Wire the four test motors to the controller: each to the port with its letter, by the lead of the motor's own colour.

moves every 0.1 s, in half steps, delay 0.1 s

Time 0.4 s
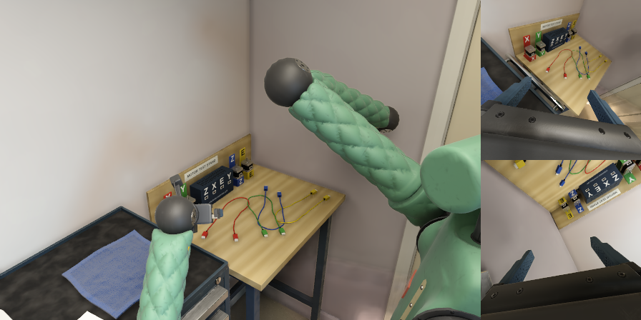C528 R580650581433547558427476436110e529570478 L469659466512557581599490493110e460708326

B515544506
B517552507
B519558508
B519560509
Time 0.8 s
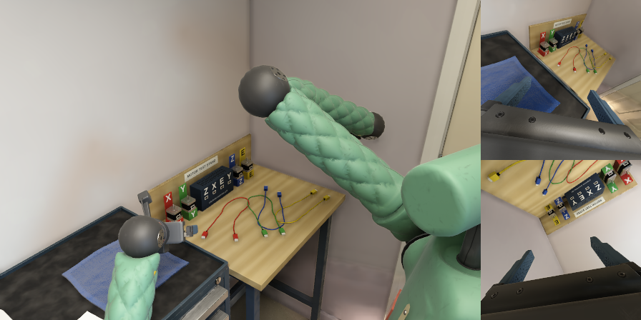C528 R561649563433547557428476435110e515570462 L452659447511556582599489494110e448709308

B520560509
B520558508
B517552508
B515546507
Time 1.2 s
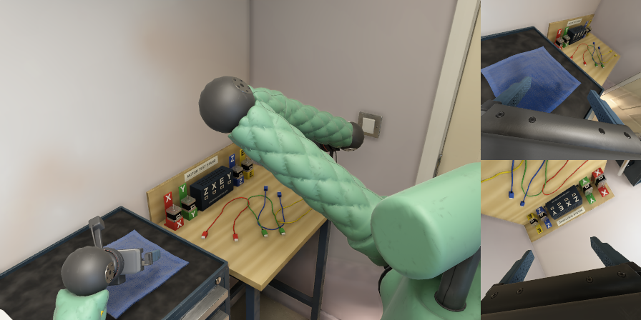C528 R539649542431547555430476433110e495570441 L433659423509556582599489497110e431708286

B512536505
B508524504
B504514502
hold
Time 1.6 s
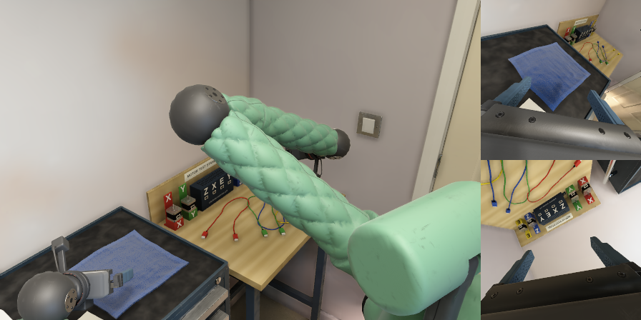C528 R527649530430547554431476432110e483570427 L422659409508556582599489498110e421708271

hold
L502496499
hold
hold
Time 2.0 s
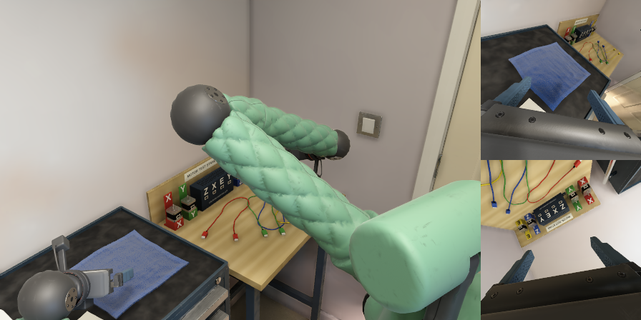C528 R527650531430547554431476432110e482570425 L423659410508557582599489498110e421708269

hold
hold
hold
hold
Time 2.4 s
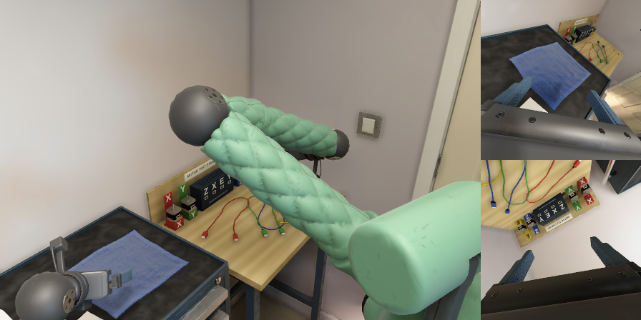C528 R527649530430547554431476432110e482570425 L422659410508556582599489498110e421708269

R502494499 L502494499
R502486499e490498494 L502486499e501492502
R502478499e491490495 L502478499e503484501
R504470498e491482495 L502470499e503476501
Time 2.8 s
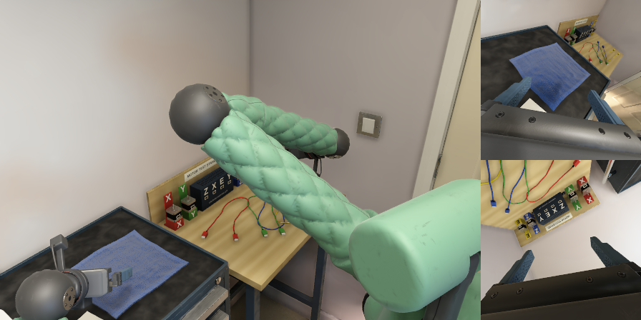C528 R527648531430547554431476432110e482569425 L422657410508556582599489498110e421707269

R504466498e490476494 L504464498e503472501
R502458499e490470494 L504456498e502464504
R502450499e491466491 L502450499e500458504
R502446499e492466488 L502446499e498456505
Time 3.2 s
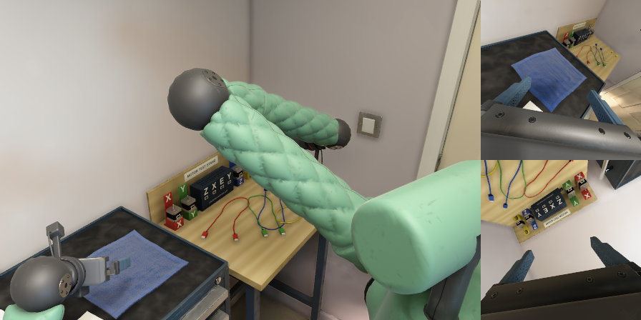C528 R527638530430547554431476432110e482559425 L422648410508556582599489498110e421697269

R502448499e493466490 L502448499e500458504
R502450499e492464493 L502450499e500458504
R504458498e491468495 L502458499e503464501
R504458500e491468495 L502456499e501462502
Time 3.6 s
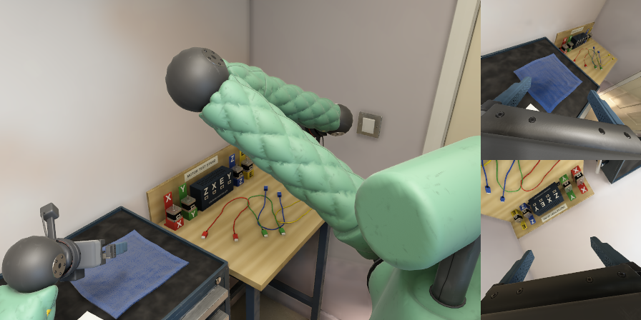C528 R527629530430547554431476432110e482552424 L422639410508556582599489498110e420690270

R503456501e490470494 L504456498e501462502
R502456499e490470494 L504456500e502464504
R504456498e490468494 L502456499e502464504
R504458498e491470495 L502456499e502464504
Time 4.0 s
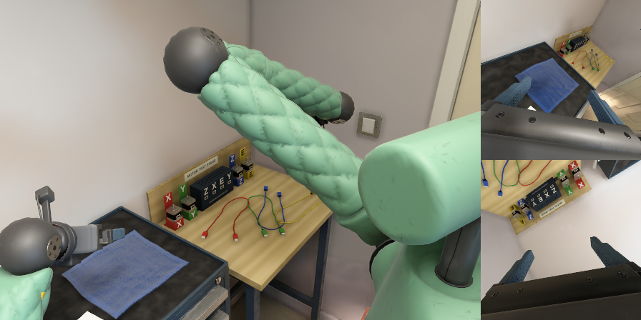C528 R527620530430547554431476432110e482543424 L422630410508556582599489498110e420681270

R502458499e490470494 L502458499e503464501
R502456499e490468494 L504454500e501462502
R504456498e490468494 L504456498e501462502
R504458500e490470494 L502458499e501464502
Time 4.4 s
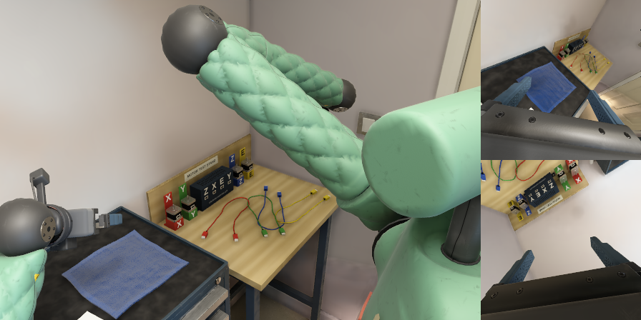C528 R527610530430547554431476432110e483532424 L422620410508556582599489498110e420670270

R503458501e490472494 L502458499e502464504
R502456499e490470494 L502456499e502464504
R502454499e489468492 L502454499e502462504
R504454498e490468494 L504454498e502460504
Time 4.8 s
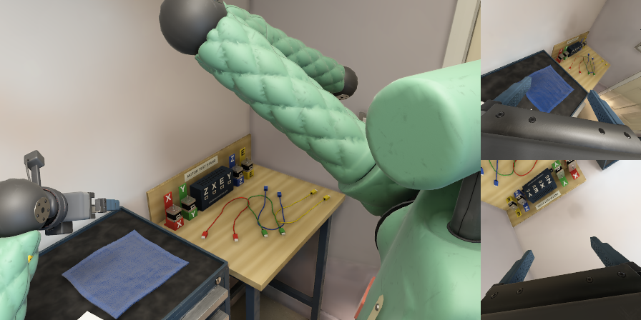C528 R527603530430547554431476432110e483525424 L422612410508556582599489498110e420664270

R504458498e488470495 L504456498e501462502
R504456498e490470494 L504456498e502462504
R503456501e490468494 L503456501e502462504
R503456501e490468494 L503456501e502462504
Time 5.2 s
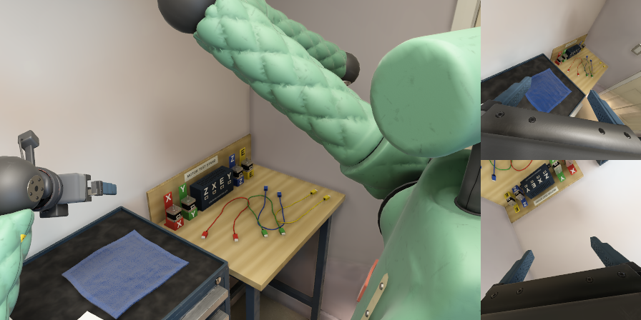C528 R527593530430547554431476432110e483514424 L422602410508556582599489498110e420652269

R504456498e490468494 L502454499e502462504
R504454498e489468492 L502452499e500460504
R504454498e489468492 L504452498e502460504
R504454498e489468492 L504454498e501462502
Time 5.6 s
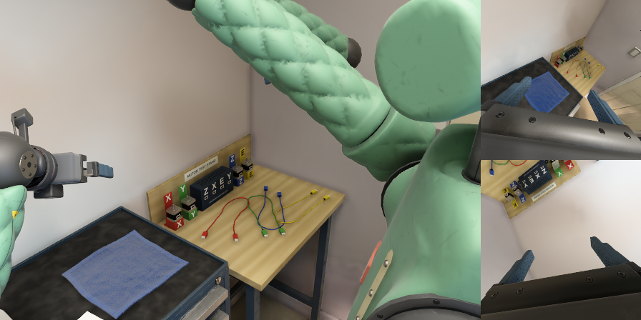C528 R527583530430547554431476432110e483505424 L422593410508556582599489498110e420643270

R502454499e489468492 L504454498e501462502
R503454501e490468494 L502456499e502460504
R504458500e488470495 L502458499e502462504
R504456498e489470492 L502456499e502462504
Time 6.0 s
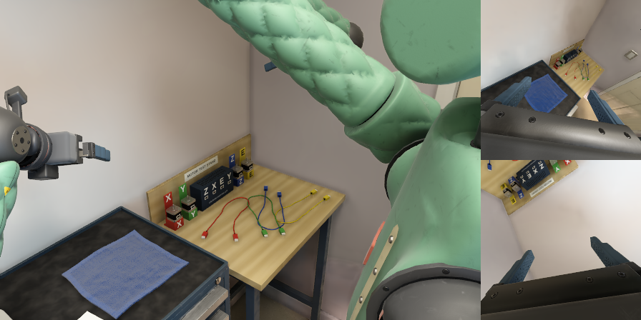C528 R527575531430547554431476432110e483498424 L422585410508557582599489498110e420636269

R504456498e489470492 L504454500e502462504
R504460498e488470495 L504458498e504464503
R504466500e487472500 L504464498e504468500
R503474501e488484497 L502474499e504476500
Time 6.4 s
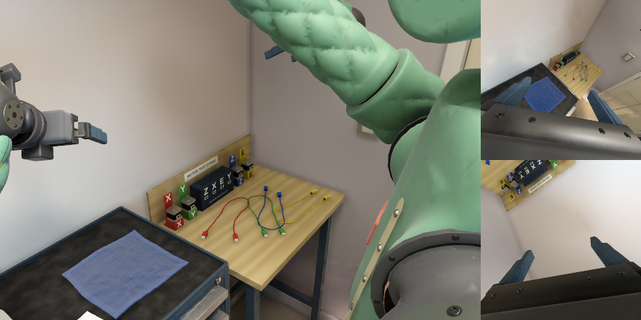C528 R527566530430547554431476432110e482487425 L422576409508556582599489498110e421626269

R502480499e488494493 L503480501e502486504
Re488504490 Le502496504
hold
hold
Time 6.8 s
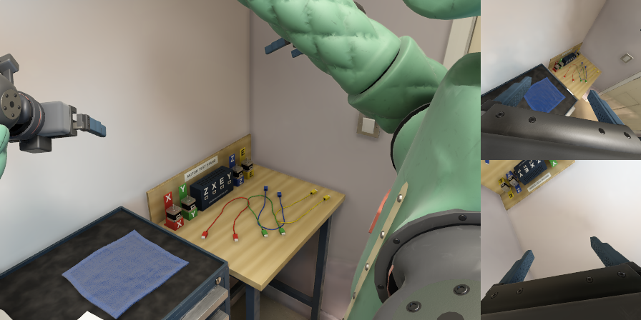C528 R527564530430547554431476432110e482485425 L422574410508556582599489498110e421623269

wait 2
R504496500
hold
R505498502
R508500503502502499500
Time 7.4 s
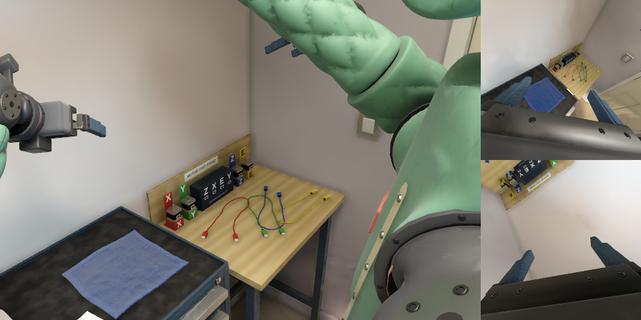C528 R527564531430547554431476432110e482485426 L422574410508556582599489498110e421623269

R508502503
R508502503501502497500e480526496
R509504505501502497500e477530498
R510504506501502497500e479530499
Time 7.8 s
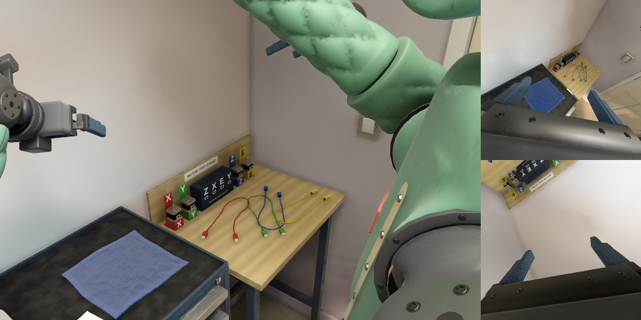C528 R528565532432548555430478433110e481486427 L422574410508556582599489498110e421623269

R511506508503502496500e480530501
R513506509503502496500e479532503
R515508508503504496500e478534504
R516508510503504496500e476538505
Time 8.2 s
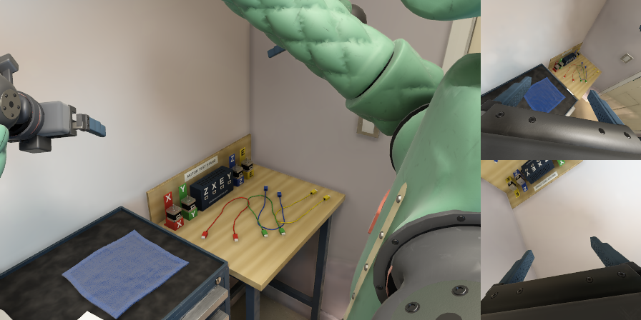C528 R530567533434549557428480433110e479490429 L422574410508556582599489498110e421623269

R517508512503504496500e476540505
R517510512505504496500e476542505
R519512511504504494500e474544506
R520510513504504494500e474546506
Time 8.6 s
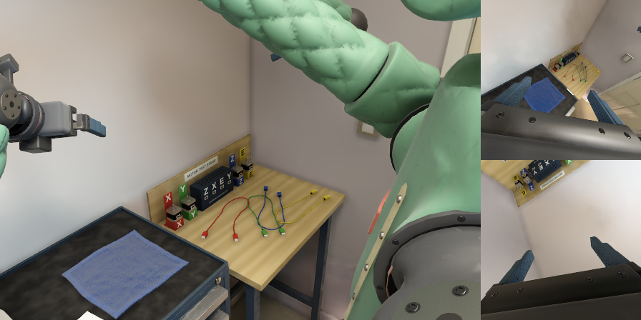C528 R533570536438550561425485436110e475498433 L422574410508556582599489498110e421623269

R521512512505504493500e472552507
R522512514505504493500e472554507
R522510514505506493500e474554506
R525512515505506493500e473558509
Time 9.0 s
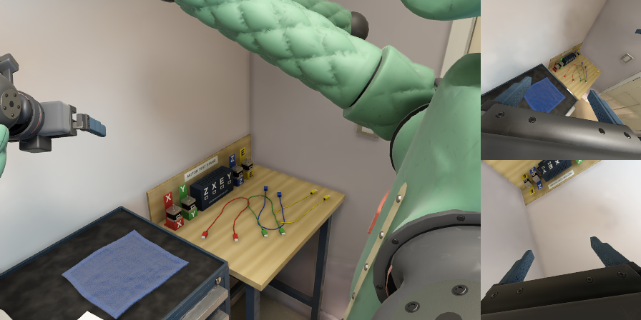C528 R537573539442550564423491437110e473504437 L422574410508556582599489498110e421623269

R525512515507506492500e475560508
R528512515507504492500e474564510
R528510515506504490500e476568510
R529512515506504490500e473572509
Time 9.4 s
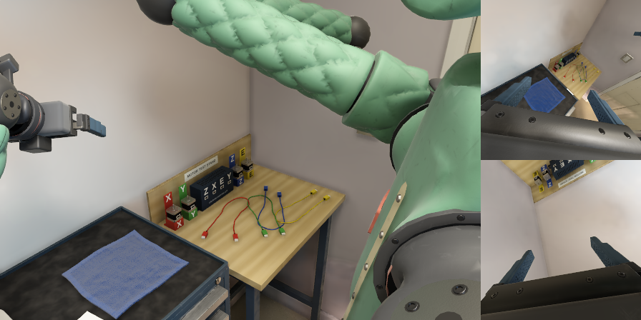C528 R542576543448551569420499440110e468518443 L422574410508556582599489498110e421623269

R529512515508506489500e476572505
R530510516508506489500e478572506
R529506515510504488500e481574507
R531508514510504488500e481578507
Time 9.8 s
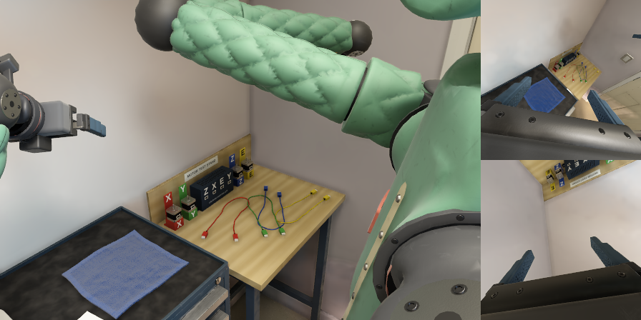C528 R547579546454551573418508443110e466528447 L422574410508556582599489498110e421623269

R531506514510504488500e483580506
R532504516509504487500e485584505
R531504514511502486500e487588506
R531504514511502486500e486588503
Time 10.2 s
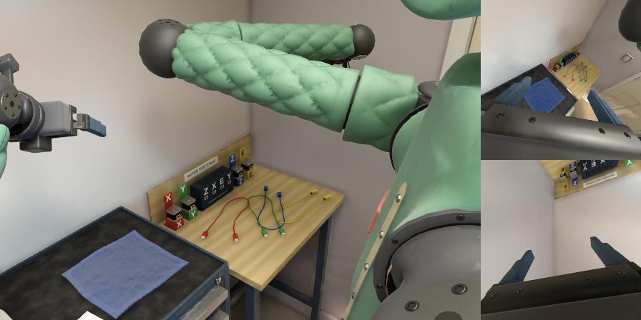C528 R553581550461550578418520446110e465543452 L422574410508556582599489498110e421623269

R531502514511502486500e490584503
R531500514512502483500e494588501
R530498512512502483500e496592500 Le501506506
R528496511512500483500e497596499
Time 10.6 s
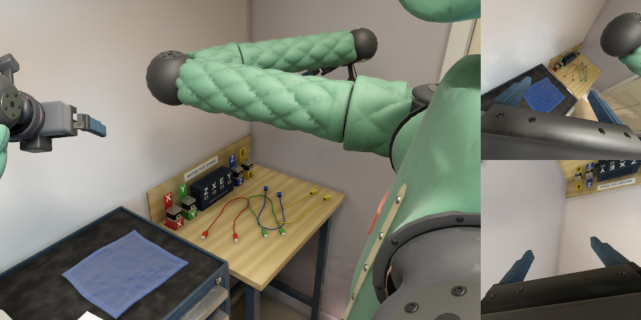C528 R560582554469547582421536450110e465565458 L422574410508557582599489498110e421624269

R527496509512500483500e504594500
R527494509514500482500e508598498
R523492511514498482500e510598497
R520492510513498480500e513594494
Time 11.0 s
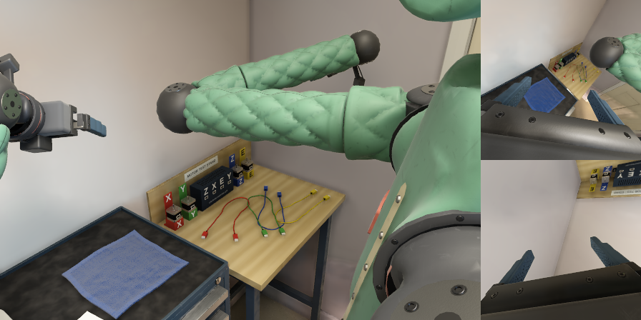C528 R565581556474544586426549453110e468579461 L422574410508557582599489498110e421623269

R520492508513496480500e515594495
R517490507513496480500e522600494
R514488506513496480500e525602492
R512488505512494479500e528596493
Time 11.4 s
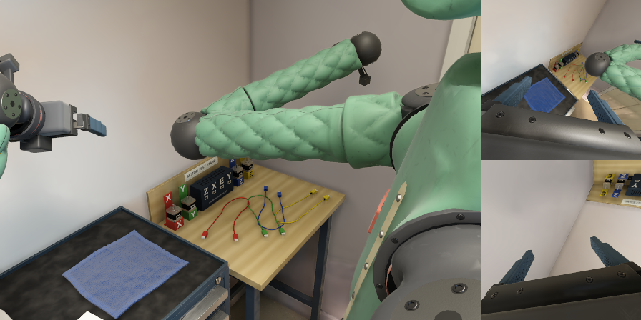C528 R568580558478540589436563456110e473598465 L422574410508557582599489498110e421623269

R510490506512492479500e530594492
R507488505514492478500e538596491
R504488503514492478500e540594487
R501490502512490479500e543594488
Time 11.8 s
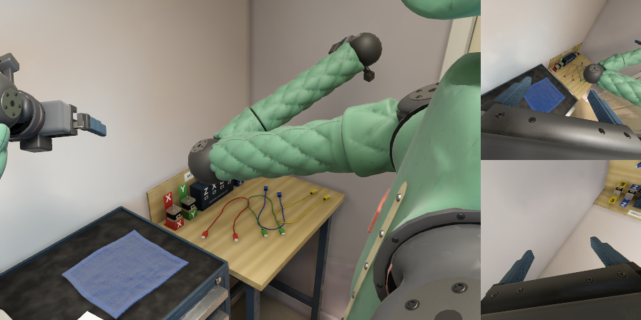C528 R570578560480535591450576459110e482617467 L422574410508557582599489498110e421623269

R496490502512490479500e548588488
R496488502511490477500e550588489
R498486501512490474500e558586492
R506480499513492476500e566580499
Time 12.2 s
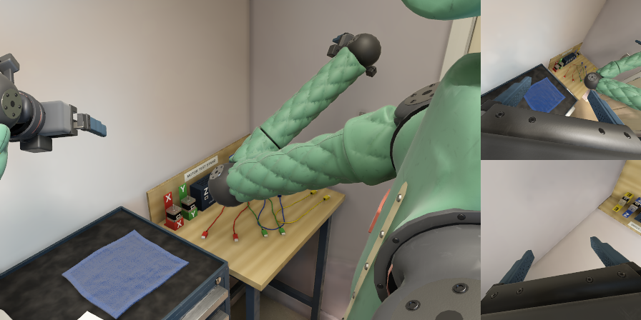C528 R569576561479532592467587463110e494635468 L422574410508557582599489498110e421623269

R515468499515496475500e578576509
R520458499514498473500e587570518
R521450497515498472500e594562523
R517444494517500472500e601556524
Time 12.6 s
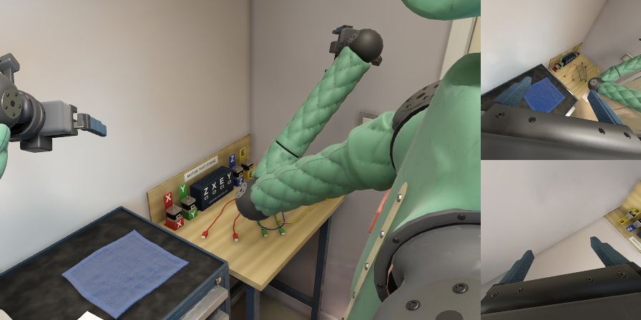C528 R571570562482527595486595471110e511651473 L423573410508557582599489498110e421623269

R512442492516500470500e603550528
R505442491516498470500e605542529
R495444489515496471500e606536526
R488448488515496471500e607530523
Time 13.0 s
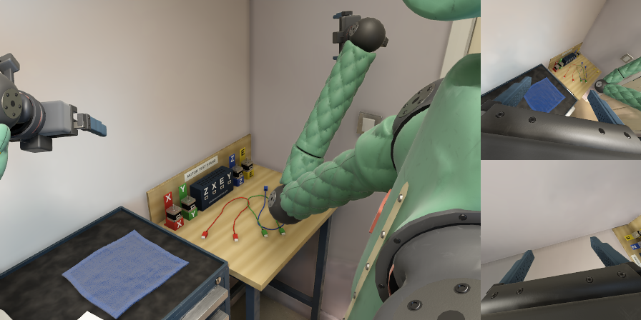C528 R572557561486518597511598483110e540662483 L422573410508557582599489498110e421623269

R480452487514494469500e607526523
R471458490515492466500e605520520
R462466494513488467500e602514517
R454476498513486467500e600510514
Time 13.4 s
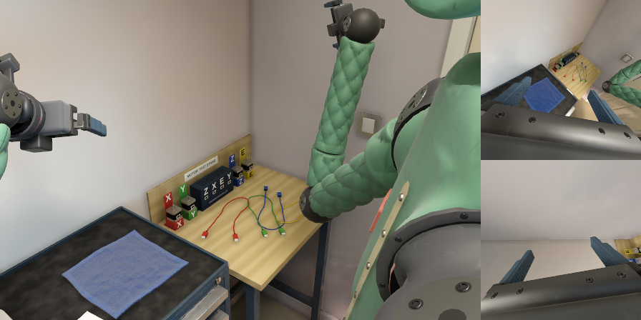C528 R567549560486513598532594492110e558664487 L423573410508557582599489498110e421623269

R449484500511484468500e595508512
R444492503510480466500e595502512
R441498502510480466500e594498510
R440506500508480467500e590492512
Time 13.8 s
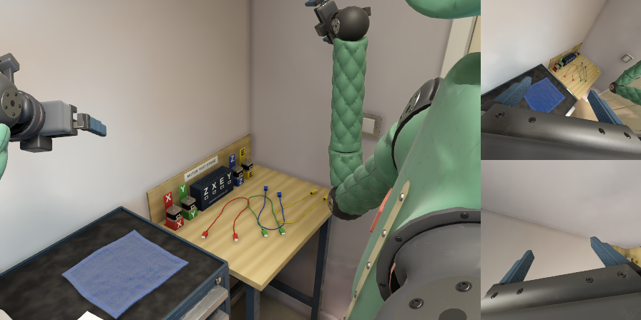C528 R555547561477510597555584505110e579665491 L422574410508557582599489498110e421623269

R439510499507478468500e588486512
R438514497506478471500e583482511
R437520495505478469500e581478512
R439528494505480469500e577476511
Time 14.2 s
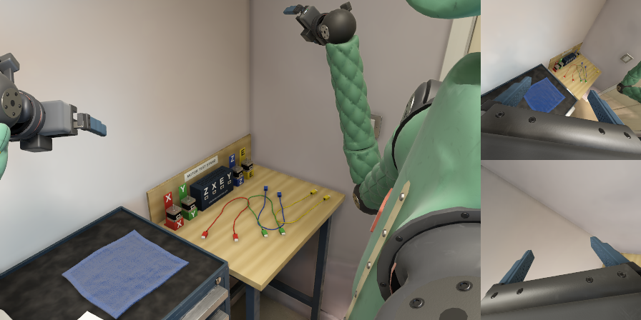C528 R541551561465512593571568518110e599662494 L423573410508557582599489498110e421623269

R441532493504480471500e573472513
R444536490502478472500e569468513
R446540489499478471500e565464515
R447544488500480473500e561460515
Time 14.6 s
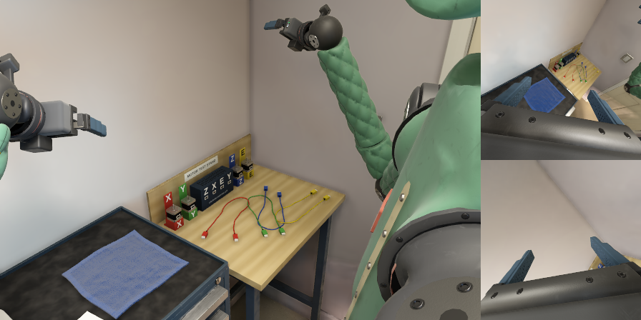C528 R529559560455519587581550531110e615656496 L422574410508557582599489498110e421624269

R448548485500480473500e559458516
R452554483498480474500e552458515
R455554482497480475500e548456517
R457556481497480475500e546452517
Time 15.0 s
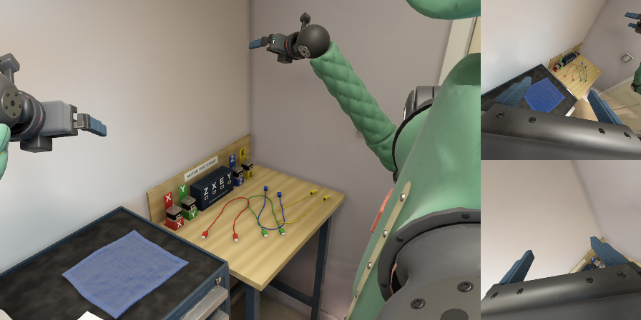C528 R516572557447531579584532544110e631646499 L422574410508557582599489498110e421624269

R464556480498482477500e539454516
R468560480496482478500e537452516
R470562479494482478500e533450517
R472562478494484478500e527454518
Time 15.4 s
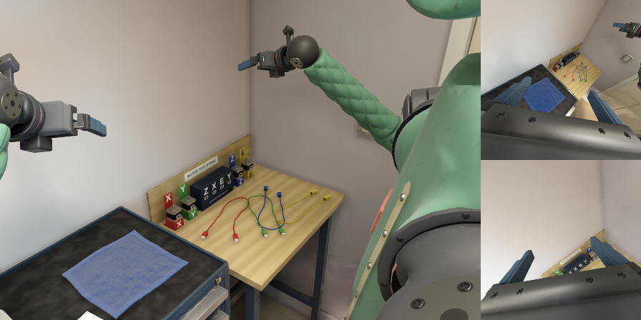C528 R509584554443541571582521553110e638639501 L422574410508557582599489498110e421624269

R476564478494484478500e525452519
R481564478495486480500e524454517
R486566480494488483500e520458515
R491570482492490484500e519464511
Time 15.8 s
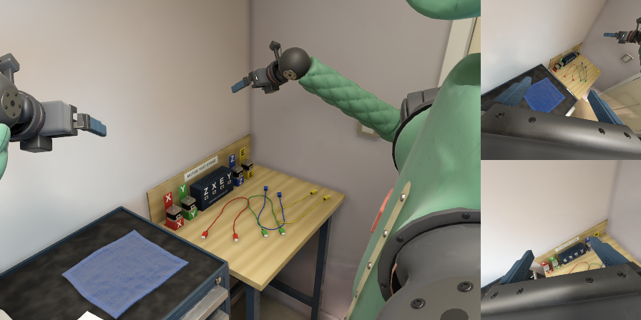C528 R504599550443553563578511561110e645631503 L422574410508557582599489498110e421624269

R495572485492490484500e515468508
R499578485493492486500e516472506
R505578487492494488500e511478504
R507578488492496488500e511482504
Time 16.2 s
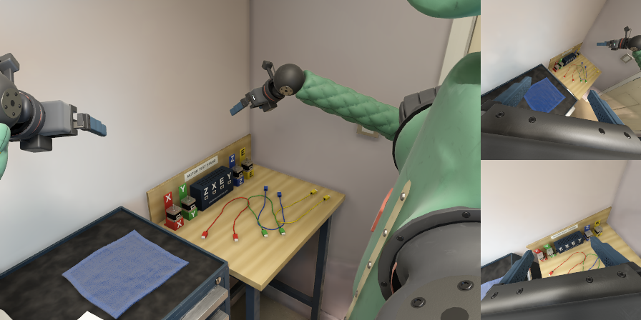C528 R503618548446563556575506566110e651625503 L423574410508557582599489498110e421624269

R510576488492498488500e511482504
R513572489492498488500e511484504
R516570488493498490500e510486502
R516566488494498492500e510486502
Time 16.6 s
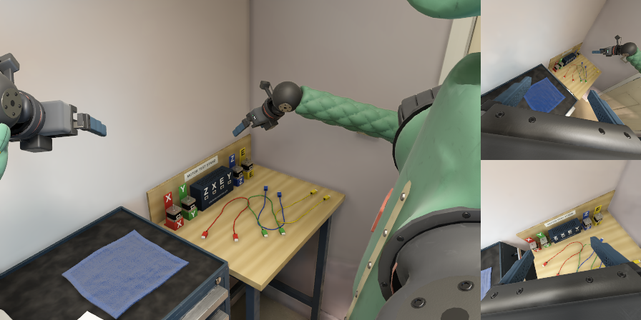C528 R505633546450570552574503567110e654623502 L422574410508557582599489498110e421623269

R517562489494498492500e508486503
R519558489494498492500e502486504
R518554487494500492500e504488505
R518548487495500494500e503486505
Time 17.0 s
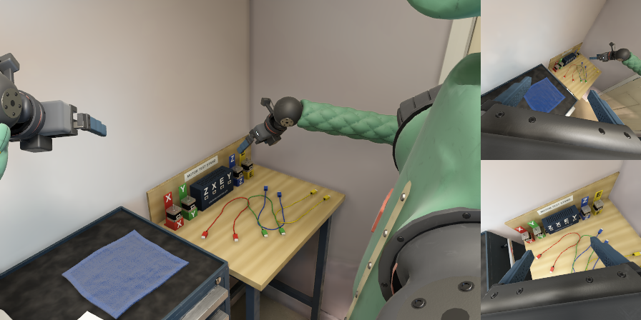C528 R508647544454575548574502567110e657622500 L423573410508557582599489498110e421624269

R517544489495498494500e500490504
R517538489495498494500e500490504
R515534490497500495500e496492506
R514528491498500496500e497490508
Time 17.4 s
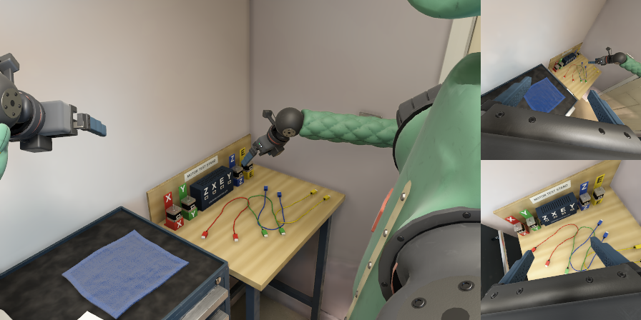C528 R511657543457579545573501568110e660621499 L422574410508557582599489498110e421624269

R514524491498500496500e497490508
R512520492498500496500e496492506
R509516491e495492507
R507510492497500499500e493494508
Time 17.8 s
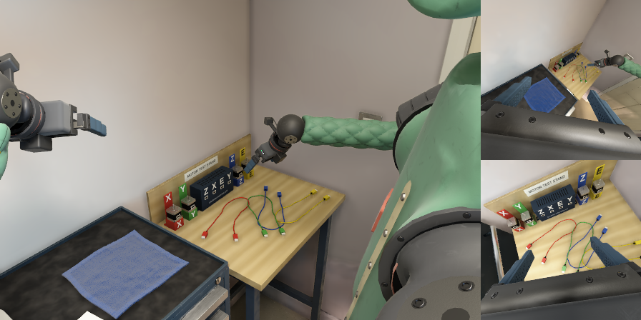C528 R514663541460580544574500568110e662620498 L422573410508557582599489498110e421623269

R506506495
R503502496499500498500
hold
hold
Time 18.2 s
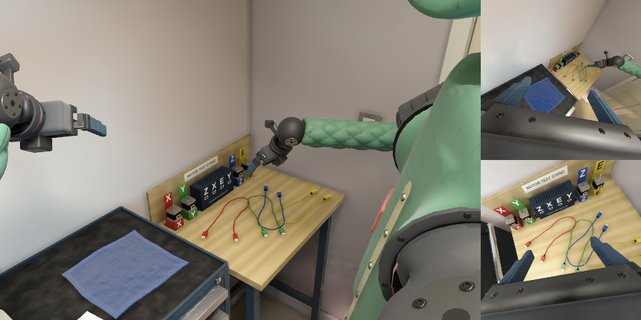C528 R514664541460581543574500568110e662620498 L423574410508557582599489498110e421624269

hold
hold
R503494496
R504492494
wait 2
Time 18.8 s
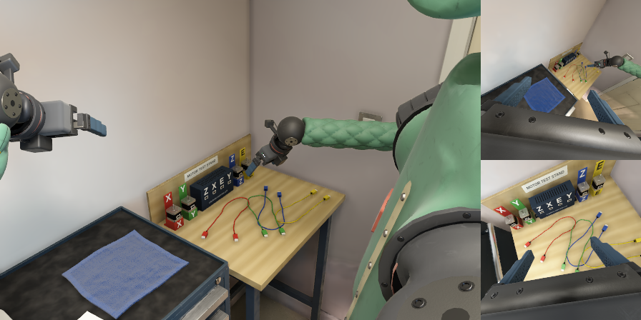C528 R515664541460581543574500568110e662620498 L423574410508557582599489498110e421624269

R502496499500500500496
R504502507500504500500
R504512518500508500486
R507528537499516498500
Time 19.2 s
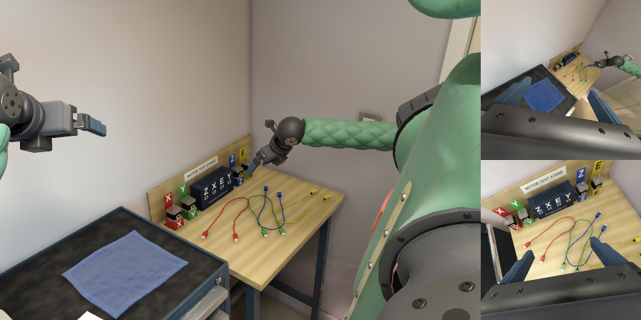C528 R515665542461581544575500566098e662620498 L422574410508557582599489498110e421624269

R510540557499524498487
R514552573501530497500e463512520
R516558579502532499486e456516519
R517562585504536498500e452526517
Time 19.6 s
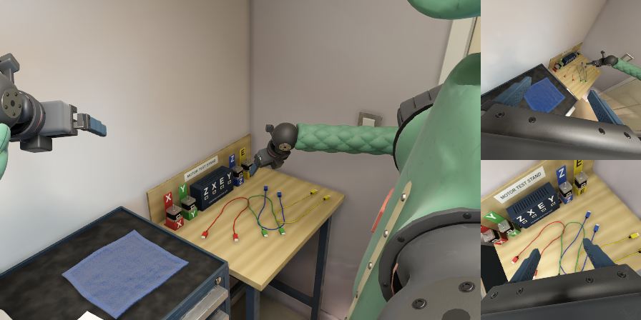C528 R517675556471582550586499552073e657623500 L422574410508557582599489498110e421624269

R517562585504536500486e448536512 L502496495
R517560585505536502500
R516558583507536501487
R514556580510536502500
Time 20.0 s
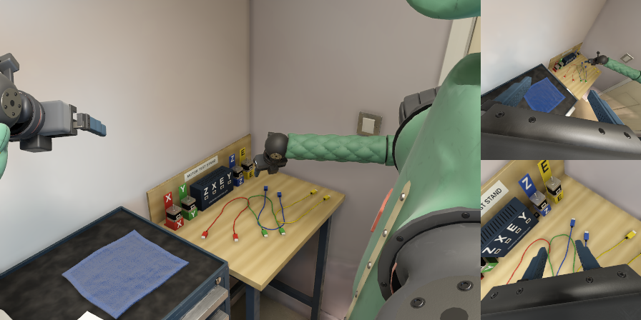C528 R520689575485580558596498527045e649630501 L422574410508557582599489498110e421624268

R514556578511534504489e433558495
R514550569511530504500e437552495
R512542556508526503497e442546495
R508530539508518503500
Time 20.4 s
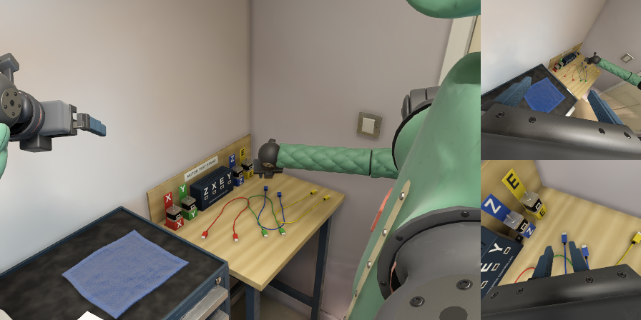C528 R523702591499576565600499503028e638640500 L422574410508557582599489498110e421623268

R504514522505510502500
R504504509503506501500
hold
hold
